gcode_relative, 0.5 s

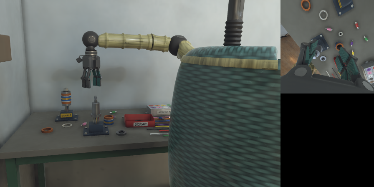R 766 -204 244, -1 0 -100, 1 -100 0, 67. Base. Camera -58 634 433, 52 -83 -20, -85 -53 3

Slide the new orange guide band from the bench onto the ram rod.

G91 G1 X79.0 Y92.8 Z0.6
